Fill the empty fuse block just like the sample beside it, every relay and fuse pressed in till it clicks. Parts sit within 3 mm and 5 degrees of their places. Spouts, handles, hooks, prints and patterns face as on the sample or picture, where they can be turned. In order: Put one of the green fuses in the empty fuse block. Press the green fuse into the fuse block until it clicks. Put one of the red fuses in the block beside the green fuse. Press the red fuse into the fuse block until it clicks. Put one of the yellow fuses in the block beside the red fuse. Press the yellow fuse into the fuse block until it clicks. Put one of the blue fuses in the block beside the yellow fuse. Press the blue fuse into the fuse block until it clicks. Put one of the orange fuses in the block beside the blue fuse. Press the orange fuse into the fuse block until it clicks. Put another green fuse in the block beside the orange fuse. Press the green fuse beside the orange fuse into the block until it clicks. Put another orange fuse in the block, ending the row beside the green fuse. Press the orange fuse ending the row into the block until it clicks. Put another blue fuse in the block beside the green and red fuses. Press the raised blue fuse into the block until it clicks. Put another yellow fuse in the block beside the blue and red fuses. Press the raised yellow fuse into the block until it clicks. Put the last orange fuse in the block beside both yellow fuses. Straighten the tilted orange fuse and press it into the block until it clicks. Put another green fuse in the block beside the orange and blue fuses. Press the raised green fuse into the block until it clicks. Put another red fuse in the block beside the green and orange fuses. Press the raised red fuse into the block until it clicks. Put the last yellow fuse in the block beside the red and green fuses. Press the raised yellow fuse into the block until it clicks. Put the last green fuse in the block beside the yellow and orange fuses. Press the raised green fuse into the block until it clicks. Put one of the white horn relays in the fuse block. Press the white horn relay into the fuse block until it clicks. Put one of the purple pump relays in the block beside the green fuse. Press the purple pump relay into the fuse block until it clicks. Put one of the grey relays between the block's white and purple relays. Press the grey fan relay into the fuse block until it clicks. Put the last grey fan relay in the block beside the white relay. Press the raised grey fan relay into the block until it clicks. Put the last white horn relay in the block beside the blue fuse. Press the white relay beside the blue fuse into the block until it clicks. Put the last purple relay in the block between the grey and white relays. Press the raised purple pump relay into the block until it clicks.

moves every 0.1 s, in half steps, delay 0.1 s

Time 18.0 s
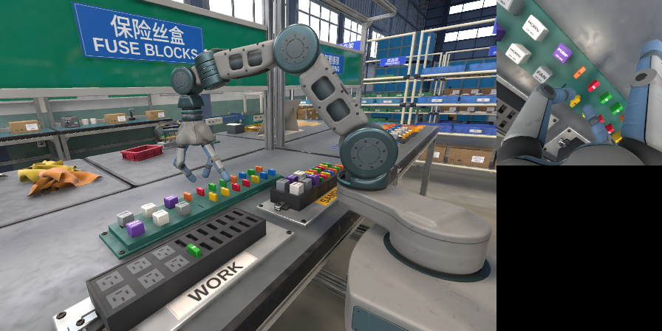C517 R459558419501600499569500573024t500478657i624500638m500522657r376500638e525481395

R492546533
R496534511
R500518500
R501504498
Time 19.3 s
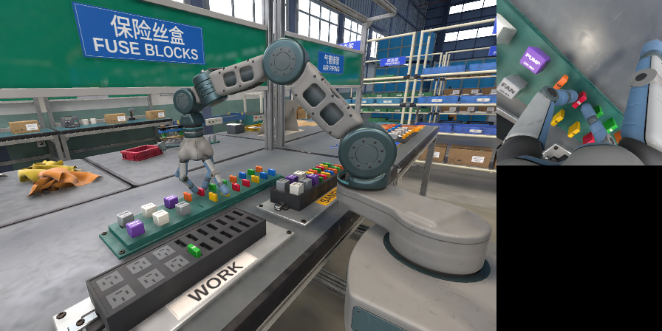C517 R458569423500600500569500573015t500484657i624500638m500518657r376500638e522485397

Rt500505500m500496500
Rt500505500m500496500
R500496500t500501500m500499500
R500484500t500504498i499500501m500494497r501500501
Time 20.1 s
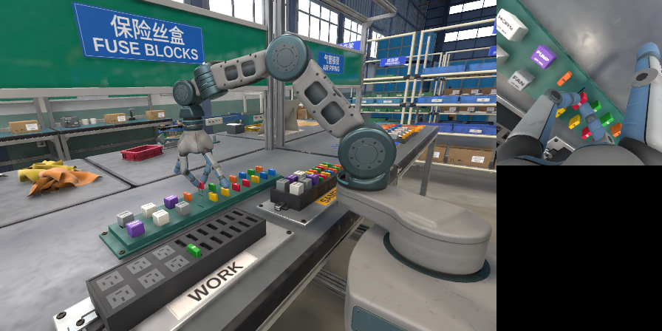C517 R459560421500600500561500580004t500490657i618500643m500513657r382500643e525482395

R515468435500422500500i493500505r507500505
R518480419500408500500i493500505r507500505
R521490412500402500500i493500505r507500505e532486471
R520498409499400497500i493500505r507500505
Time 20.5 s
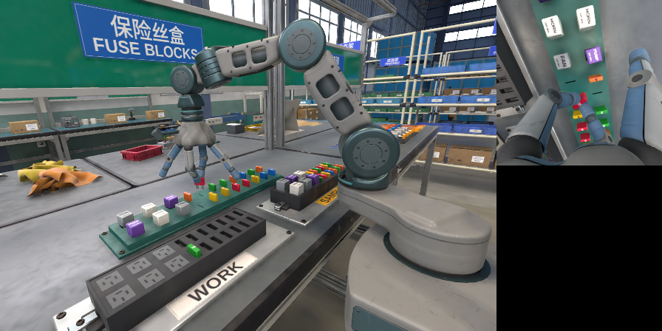C517 R461556408499600500511500599004t500490657i611500649m500513657r389500649e530478390

R522500410499398497500i493500504r507500504
R520500409498398499500i496500502r504500502
R520500409500398500500
R522498410500400500500i497500501r503500501
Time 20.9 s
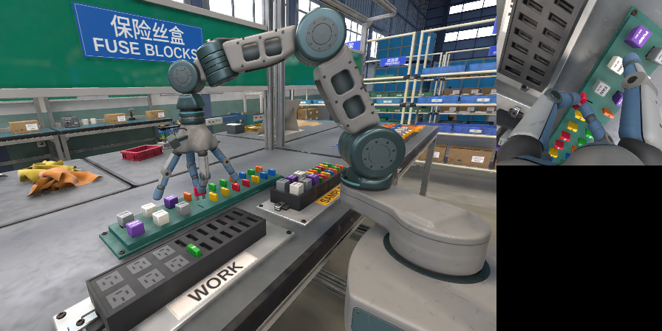C517 R466556386499600500433499574004t500490657i603500653m500513657r397500653e537474383

R520500409499400497500i496500502r504500502
R520500409499398497500
R520500409500398500500i496500502r504500502
R522500410500400500500
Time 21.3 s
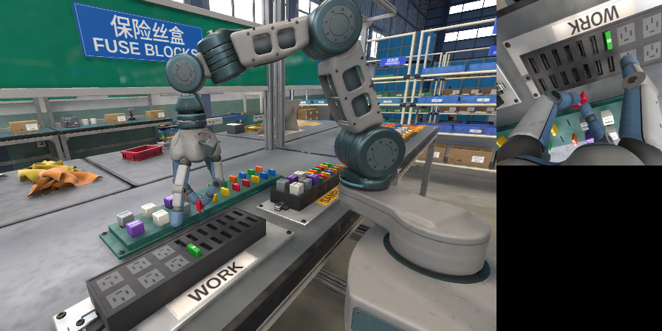C517 R470555367499600500400499509004t500490657i599500655m500513657r401500655e540472377

R522502410498400499500
R518506419499404497500
R514510433500412500500
R509516457500434500500
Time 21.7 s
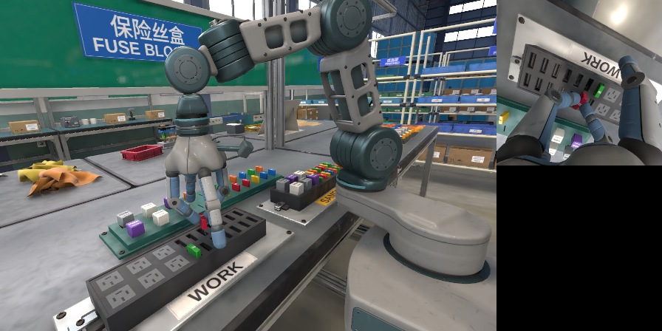C517 R474557350500600500418500443004t500490657i598500656m500513657r402500656e540472372

R506518479498456499500
R502514494498478499500
R500504500500494500500
hold
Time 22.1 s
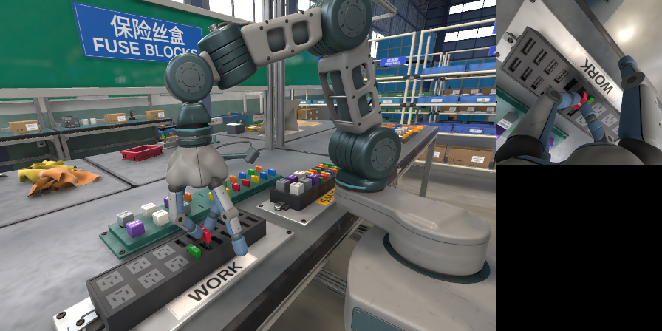C517 R475559347500600500432500427004t500490657i598500656m500513657r402500656e540472371

hold
hold
R502514501
R502528501
R502532501
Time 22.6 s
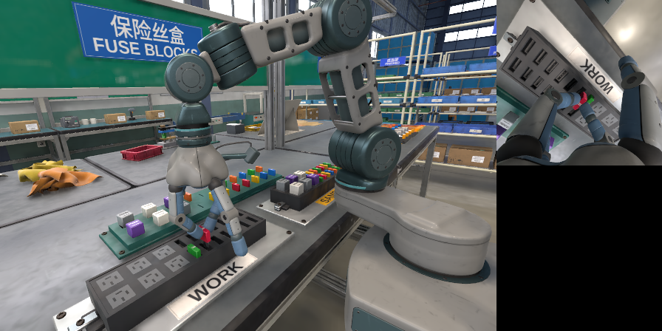C517 R475561347500600500431500427004t500490657i598500656m500513657r402500656e539472371

R499526502
R500516500
hold
R500506500
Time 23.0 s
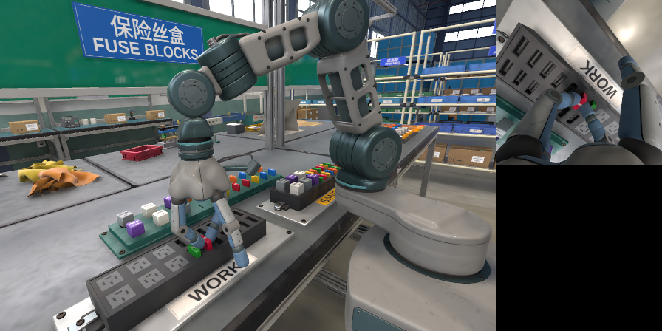C517 R475565347500600500431500427004t500490657i598500656m500513656r402500656e538473370

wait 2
R500504500t500504498m500493497
R500500500t500499500m500499500
R500498500t500498500m500502500
R500496500t500496500m500504500
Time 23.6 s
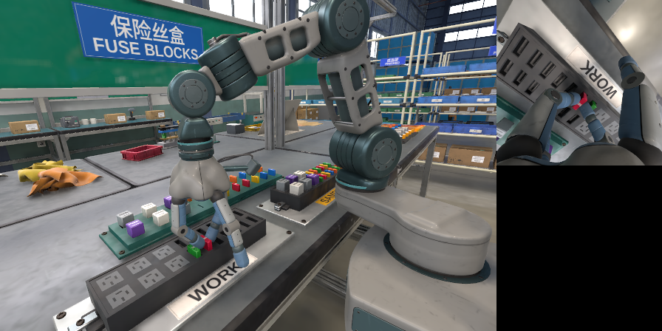C517 R475565347500600500431500427006t500488657i598500656m500514657r402500656e538473370

R502486501t500491500i508500496m500508500r492500496
R503478503t500491500i515500491m500510501r485500491
R512478515t500494500i515500491m500505501r485500491
R521484525i514500490m500501501r486500490
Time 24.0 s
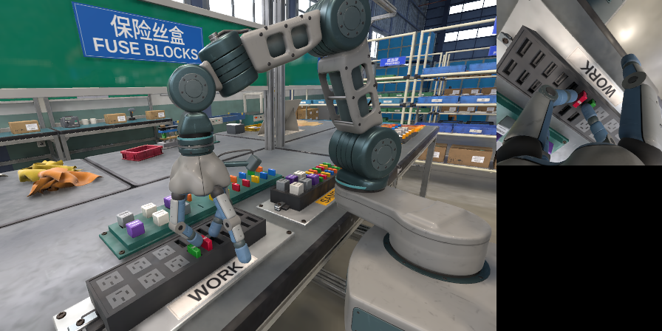C517 R476562348500600500431500427021t500480657i604500652m500520657r396500652e539472371

R518496519i512500491r488500491
R508506507i510500492r490500492
R500516500
R498520499
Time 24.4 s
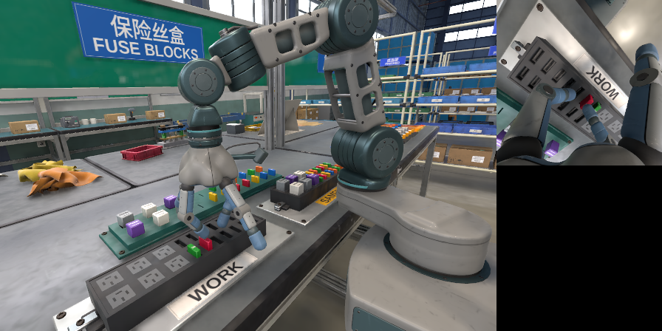C517 R479561351500600500431500427023t500478657i621500640m500521657r379500640e543471373

R502528501i502500498r498500498
R501532503m500504502
R503528503
Rm500508505
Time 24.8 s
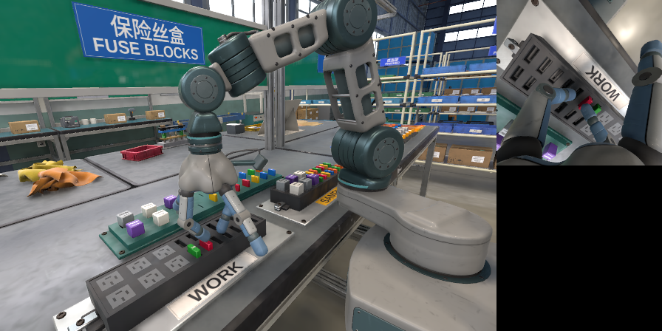C517 R478564350498600499431498427019t500478657i624500638m500516654r376500638e542471373

R504520506m500510506
Rm500511507
Rm500512507
R504508506m500513508
R504488508m500515508
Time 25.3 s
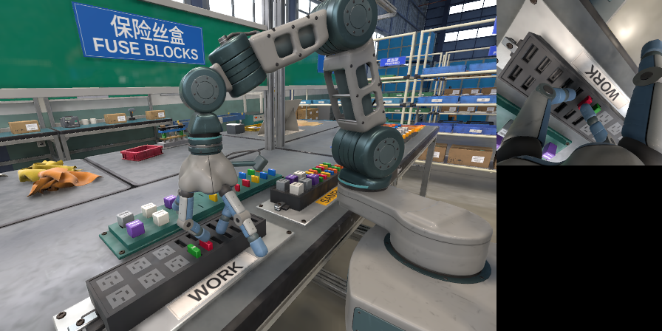C517 R478563351498600499431498427020t500478657i624500638m500517655r376500638e543471373

R500468519m500514507
R495454538m500508504
R491456567m500496498
R486472593m500492496
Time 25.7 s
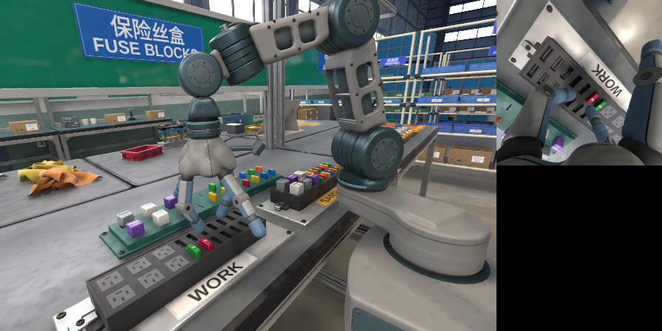C517 R478556359500600500431500427032t500478657i624500638m500529661r376500638e545470376

R482488608e501510532
R483498611m500496498
R485500612
R481500610
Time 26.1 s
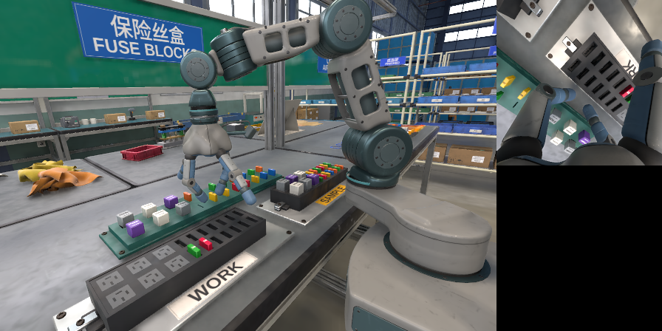C517 R475554379500600500431500427025t500478657i624500638m500522658r376500638e545472381

R481502612
R485506612
R485518599
R488538581
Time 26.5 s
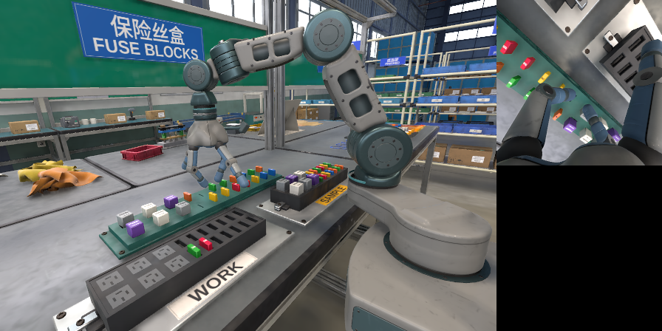C517 R471555403500600499431500427025t500478657i624500638m500522658r376500638e541475388

R490548556
R494548528
R499534508
R500516500
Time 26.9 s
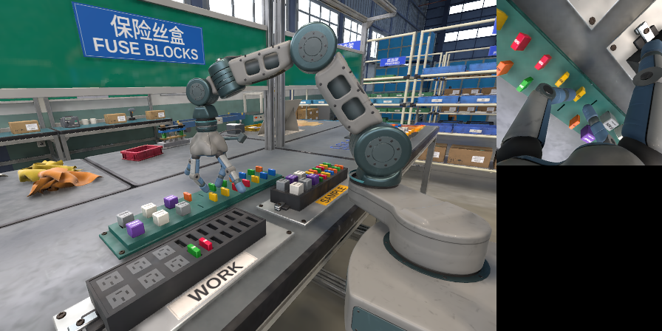C517 R470565413500600500431500427025t500478657i624500638m500522658r376500638e536479394

R500504500
hold
hold
R501512498t500504501m500494500
R500522500
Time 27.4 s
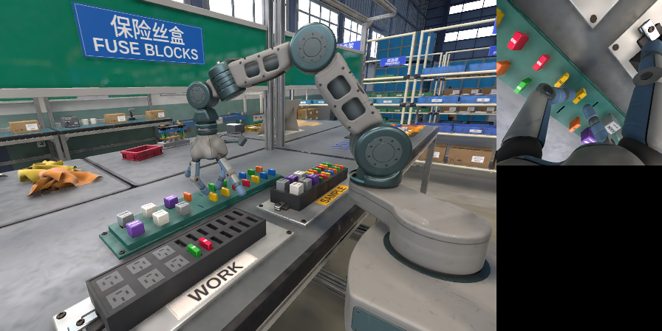C517 R470566413500600500431500427024t500478657i624500638m500522658r376500638e536479393

R500520500t500505500m500494500
R500512500t500506500m500494500
Rt500506500m500494500
Rt500505500m500494500
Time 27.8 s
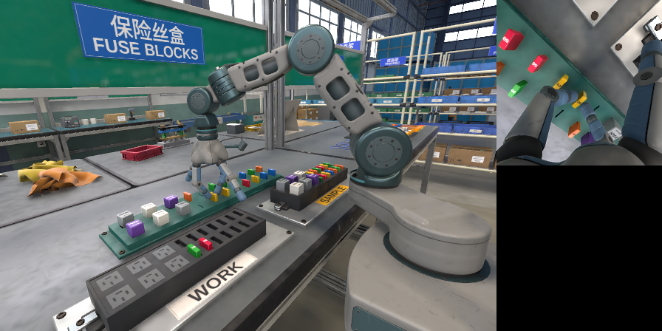C517 R470569413500600500431500427010t500485658i624500638m500514658r376500638e535480394

Rt500502499m500498499
R500498500t500504497i498500502m500493496r502500502
R500488500t500508495i495500504m500487492r505500504
R500476500500502500500t500510494i493500506m500484490r507500506
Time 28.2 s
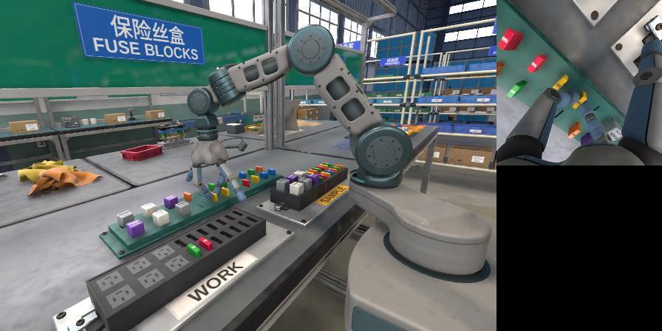C517 R470569413500600500431500427006t500487658i624500638m500512658r376500638e535480394

R501462496500514500500i493500505r507500505
R502454490500530500500t500509495i493500505r507500505
R503454474500556500500i493500505m500485492r507500505
R507462458500578500500i493500505r507500505
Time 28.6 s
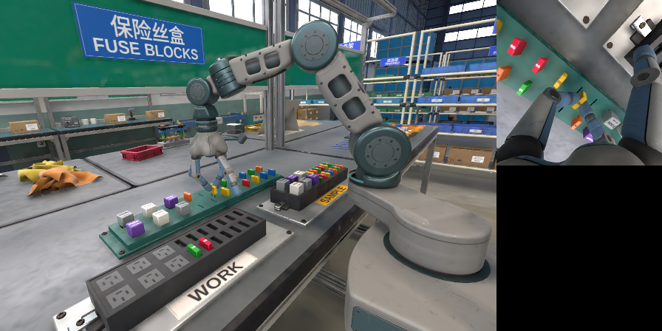C517 R470561411500600500421500439004t500488657i615500645m500511657r385500645e538477392

R511474440500592500500i493500505r507500505
R513484430498598499500i493500504r507500504
R513492424498602499500t500509496i493500504r507500504e517490476
R513498422498602499500i493500504r507500504
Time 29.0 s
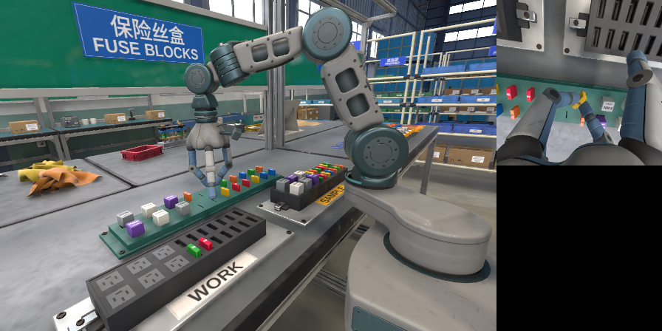C517 R472556398499600500400499503004t500488657i606500651m500511657r394500651e542473386

R515500423498602499500
R513500422498602499500i495500503r505500503
R513500424498602499500i496500502r504500502
R513500424500600500500
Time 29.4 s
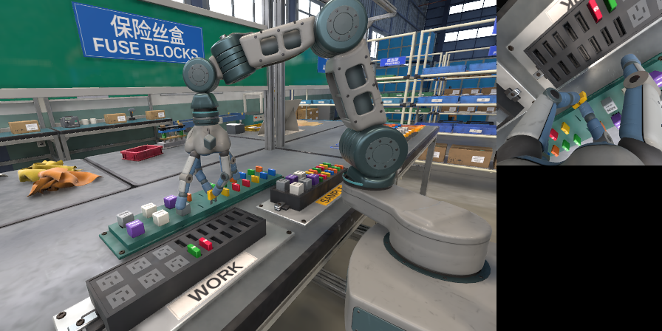C517 R474556383500600500422500563004t500488657i601500654m500512657r399500654e544471382

R513500424500600500500
R513500422498602499500
R513502424498602499500
R514504426498600499500
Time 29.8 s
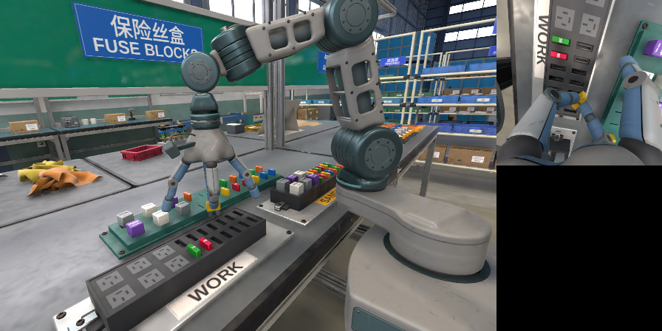C517 R477556367500600500485500599004t500488657i598500655m500512657r402500655e546469377

R510506436500598500500
R509510450500590500500
R506516470500568500500
R502516488498544499500
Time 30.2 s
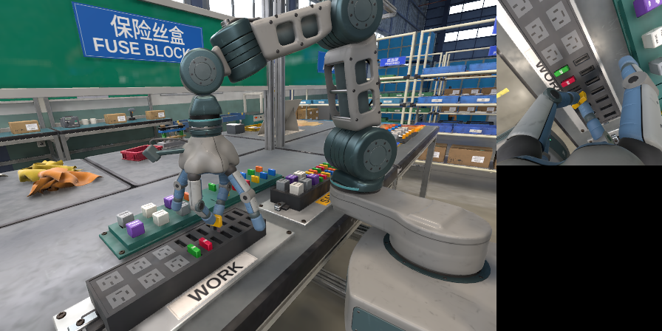C517 R479557353500600501558500582004t500488657i598500655m500512657r402500655e545469372

R499510497498522499500
R500504500
hold
hold
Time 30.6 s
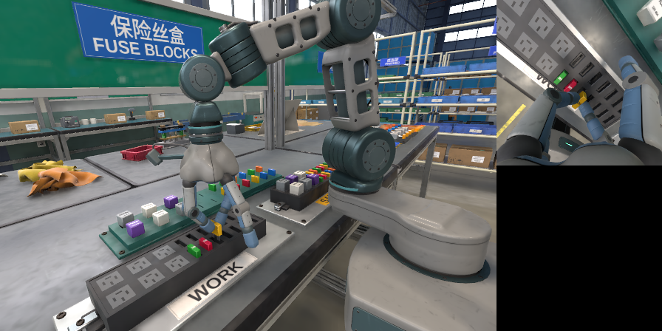C517 R480559352500600500569500572004t500488657i598500655m500512657r402500655e544469372

hold
R499512502e496508505
R499526502
R502530501
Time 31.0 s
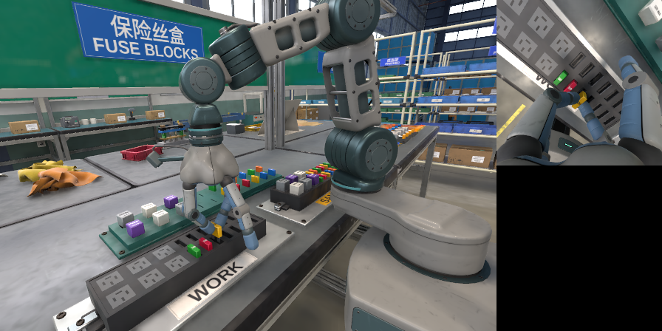C517 R480562352500600500569500573004t500488657i598500655m500512657r402500655e543470373

R501526498
R500516500
hold
hold
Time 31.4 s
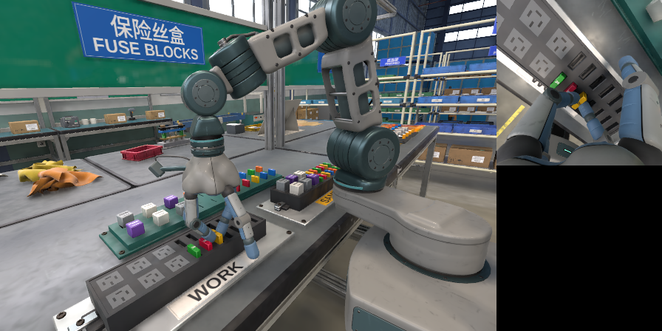C517 R480565352500600500569500573004t500488657i598500655m500511657r402500655e542470372

hold
R502502501t500504498m500492496
R500500500t500499500m500499500
R500498500t500498500m500502500
R500496500t500496500m500504500
R502486501t500491500i507500496m500509499r493500496
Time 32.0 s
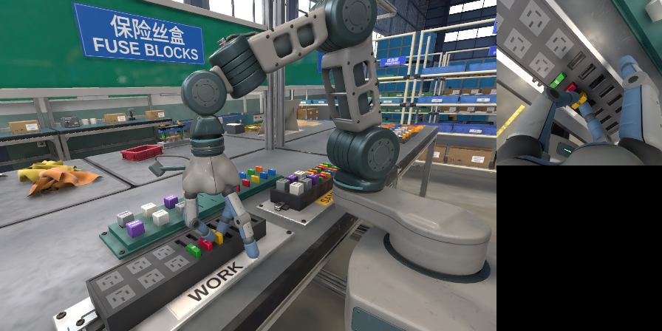C517 R480565352500600500569500573007t500487657i598500655m500513658r402500655e542470373

R505478504t500490500i516500491m500509499r484500491
R515478516t500494500i518500489m500506500r482500489
R523486525t500499500i513500491m500502500r487500491
R518496519i511500492r489500492
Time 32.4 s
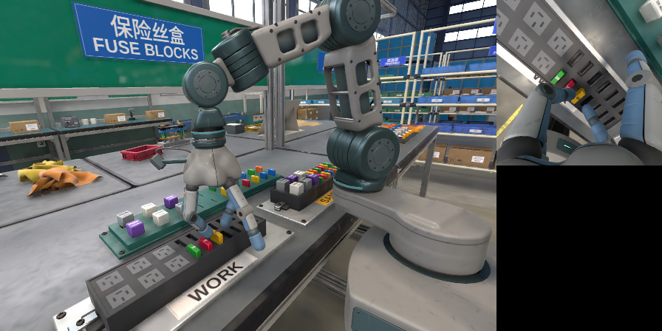C517 R482561354500600500569500573025t500477657i613500647m500522657r387500647e547469375

R506506506i508500494r492500494
R500516500i506500495r494500495
R500522500
R502528501t500499501
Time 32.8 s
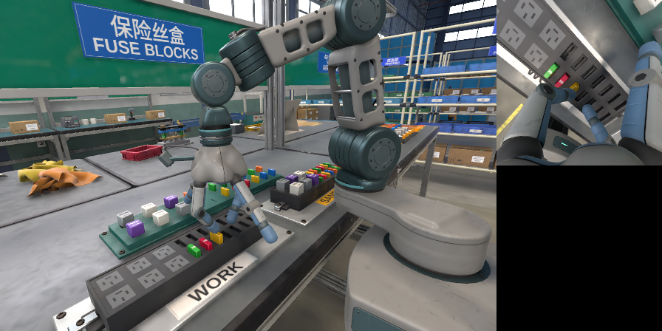C517 R483562356500600500569500573023t500480656i623500640m500522657r377500639e547469375

R501532503t500498502
R503528503t500497503
Rt500494504
Rt500493505
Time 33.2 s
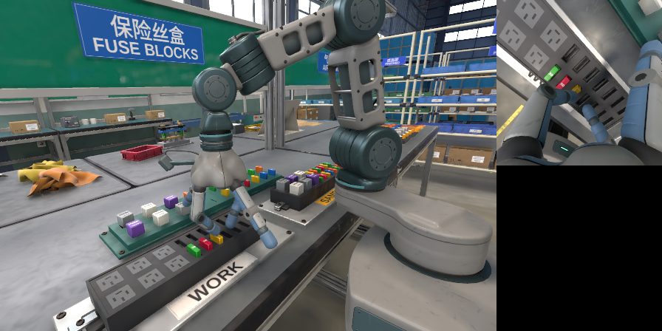C517 R483564355498600499568502573019t500483655i623500639m500522657r376500639e547469375

Rt500492505
Rt500491505
R506512506t500490505
R505490508t500490506
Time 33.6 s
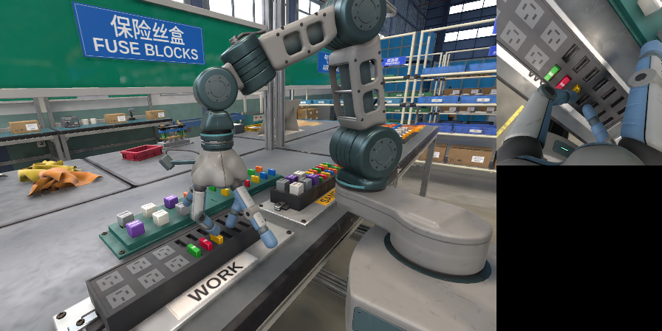C517 R483563355498600498569503573021t500482656i624500639m500522657r376500639e547469375

R504472523t500491505
R502458547503500499500
R504460576t500503498
R506478600t500506497
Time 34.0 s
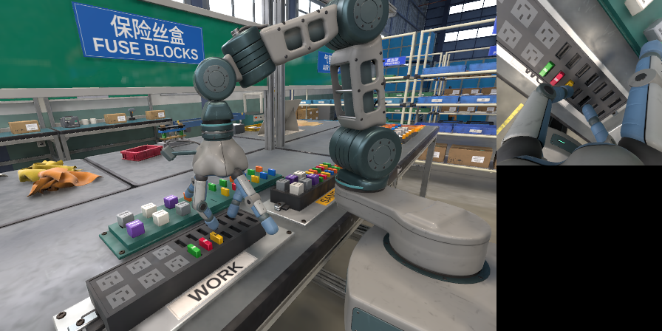C517 R484558360500600500569501573030t500472661i624500639m500522657r376500639e550469377

R506492613t500505497
R509498616
R510498614
R508500613
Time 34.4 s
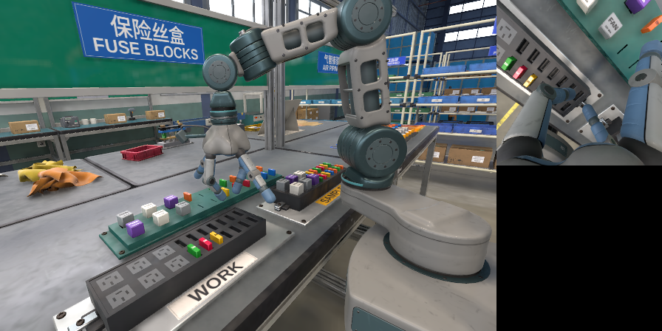C517 R486555386500600499569501573024t500478658i624500639m500522657r376500639e555469383

R507502615
R507500615
R510500614
R507500615
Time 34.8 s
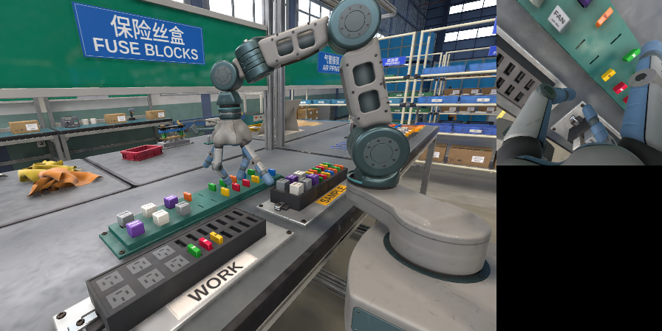C517 R487555407500600499569500573024t500478658i624500639m500522657r376500639e554470388

R507500615
R508502613e484522550
R508502613
R510504614
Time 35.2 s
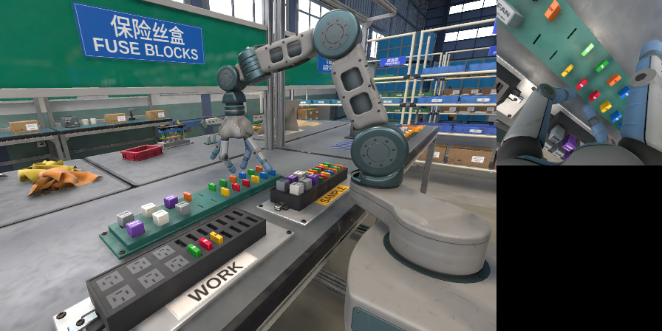C517 R489555435500600499569500573024t500478658i624500639m500522657r376500639e549475400

R505514604
R504532589
R503544563
R501546532
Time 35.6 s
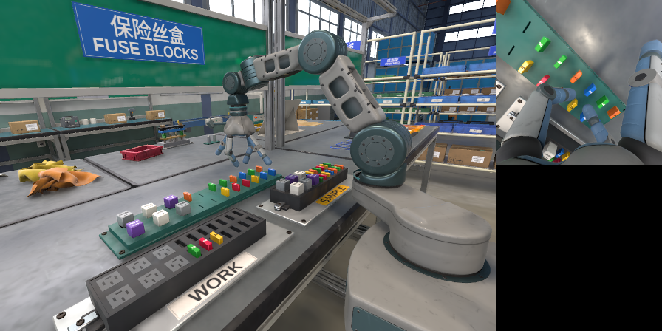C517 R491558454500600499569501573024t500478658i624500639m500522657r376500639e545480409

R500534511
R499518502
hold
hold
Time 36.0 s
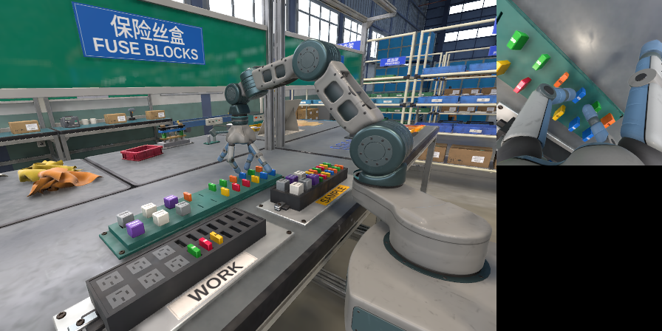C517 R491566458500600500569500573024t500478658i624500639m500522657r376500639e543483412

hold
hold
hold
R501510498t500505500m500496500
R501520498
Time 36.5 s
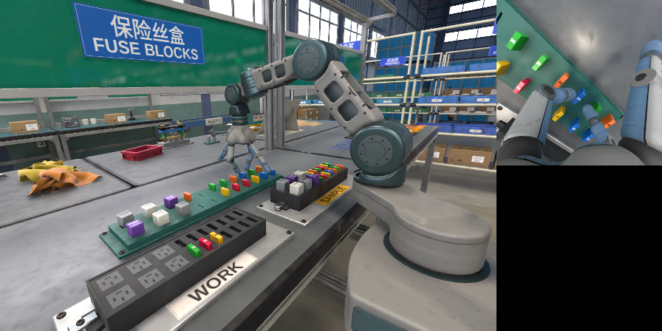C517 R491565458500600500569500573024t500478658i624500639m500522657r376500639e543483412

R500520500t500505500m500496500
R500514500t500505500m500496500
R500506500t500505500m500496500
Rt500505500m500496500
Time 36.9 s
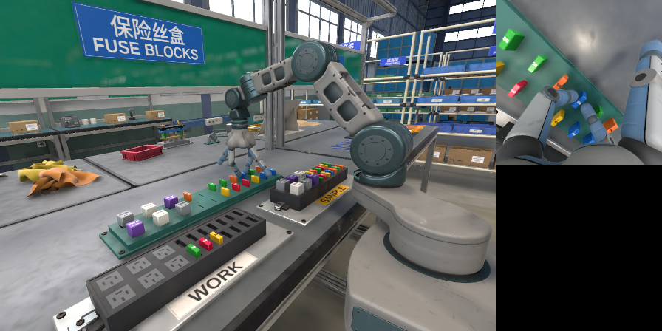C517 R491569458500600500569500573012t500486658i624500639m500516657r376500639e543483412

Rt500506500m500496500
R500494500t500502500m500499500
R500478500t500504497m500494497
R501458496500498500500t500507495i496500503m500488493r504500503
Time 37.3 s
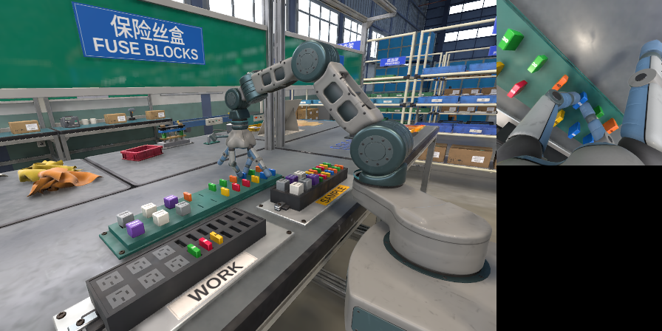C517 R491568458500600500569500573007t500489658i624500639m500515658r376500639e543483412

R499446478500486500500t500509494i493500506m500484491r507500506
R497444456500470500500
R495458426500444500500t500509495i493500505r507500505
R495474402500422500500i493500505r507500505e530474453
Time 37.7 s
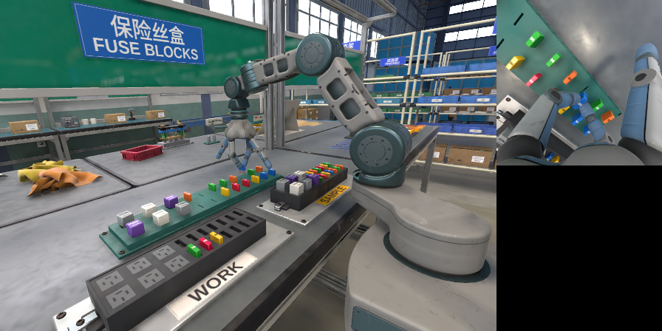C517 R490558452499600500557500582004t500490657i617500644m500513657r383500644e547478406

R493488389501408498500i493500505r507500505e530480453
R494496387499402497500i493500505r507500505
R492500387498400499500i493500505r507500505
R492502387498400499500i493500504r507500504
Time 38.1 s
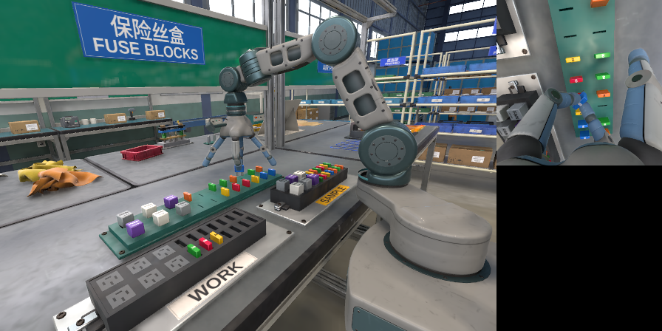C517 R489555432500600501501499600004t500490657i610500649m500513657r390500649e551474398

R494500387498400499500
R494500387498398499500
R492500387498398499500i496500502r504500502
R491500388500400500500i495500502r505500502
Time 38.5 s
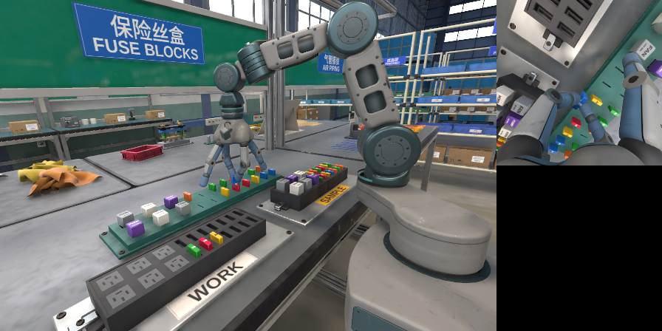C517 R487556405500600500426499568004t500490657i603500653m500513657r397500653e556471388

R493500389500400500500
R494500387499400497500
R492500387499400497500
R491500388498400499500
